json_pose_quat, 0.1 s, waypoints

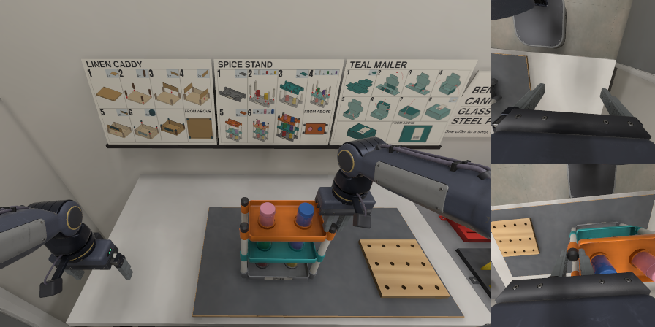R 384 -218 294, 0 0 -100, 0 100 0, 22. L 299 348 218, 0 0 -100, 0 100 0, 110. Base. Head 0 41. Camera 56 1 787, 75 0 -66, 0 -100 0
{"right": {"position": [0.384, -0.218, 0.294], "rotation": [0.001, -0.001, -1.000, 0.001], "gripper": 0.022}, "left": {"position": [0.299, 0.348, 0.218], "rotation": [0.001, 0.000, -1.000, 0.000], "gripper": 0.110}, "base": [0.000, 0.000, 0.000], "head": [0.001, 0.716]}

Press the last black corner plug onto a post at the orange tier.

{"right": {"position": [0.385, -0.218, 0.291], "rotation": [0.000, -0.003, -1.000, 0.001], "gripper": 0.037}, "left": {"position": [0.299, 0.347, 0.218]}, "head": [-0.002, 0.717]}
